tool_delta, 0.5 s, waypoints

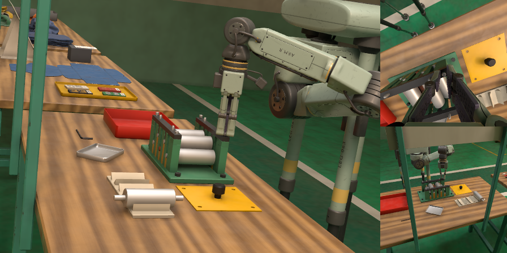R 135 340 1569, 0 100 -1, -8 -1 -100, 14. Base. Camera 474, 3 22 98, 99 -13 0

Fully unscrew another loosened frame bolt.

R499501500500501426493 B500500500
